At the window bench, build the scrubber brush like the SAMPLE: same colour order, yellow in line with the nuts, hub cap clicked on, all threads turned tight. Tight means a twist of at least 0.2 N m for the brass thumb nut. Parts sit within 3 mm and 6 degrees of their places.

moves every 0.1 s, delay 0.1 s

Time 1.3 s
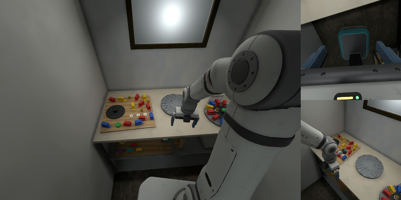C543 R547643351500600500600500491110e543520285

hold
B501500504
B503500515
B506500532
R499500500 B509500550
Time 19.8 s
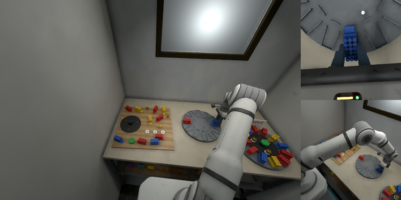C543 R632689391494599489508512599025e592576335

R500504499512500494500
R499502499510500494500
R499501499503500498512
R499500500500500500500
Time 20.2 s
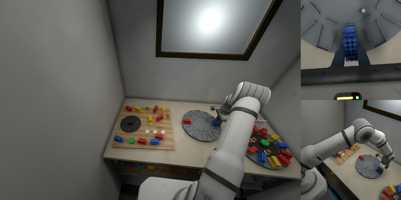C543 R633690391500600500509500600025e592572333

hold
R499499499
hold
hold
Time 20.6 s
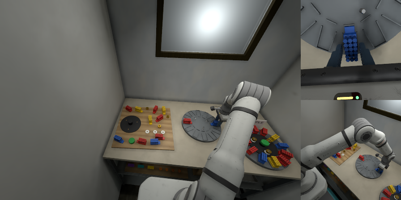C543 R632690390500600500509500600037e592571332

hold
hold
hold
R500491500
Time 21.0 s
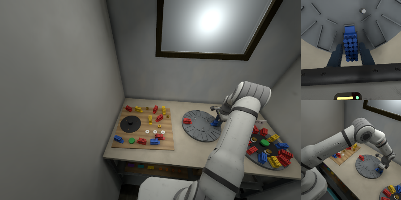C543 R632690390500600500509500600037e592571332

R499483500
R495481502500501500500
R488484504500503500500
R475486510500507500500
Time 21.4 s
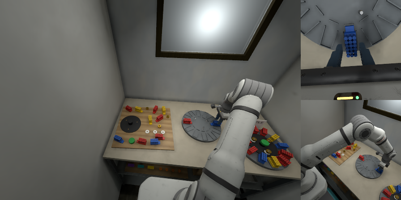C543 R631684391500600500510500599037e590568331

R462488514500511500500
R450491519500515500500
R443493521500520500500
R440495522500524500500
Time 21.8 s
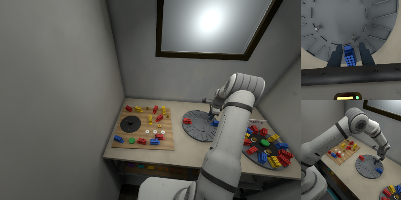C543 R613680397500600500528500596037e581563333

R440496522500526500500
R440497523500527501500
R440498523500529501500
R440499522500530500500
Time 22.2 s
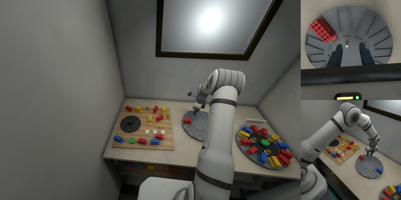C543 R588678407500600500562500578037e567561338

R439500522500529500500
R439500523500528501500
R440502523500527501500
R440503523500526500500
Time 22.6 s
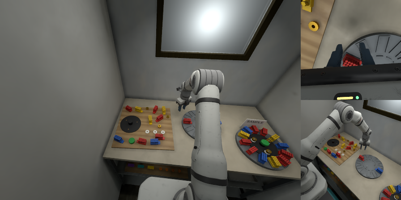C543 R562678417500600500589500546037e553563343

R441504522501523500500
R447505520501519501500
R455507517500514501500
R468509512500509500500
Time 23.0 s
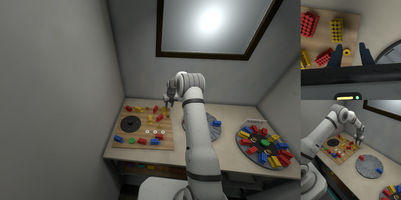C543 R538680426500600500599500516037e540570347

R479509507500505500500
R490505503
hold
hold
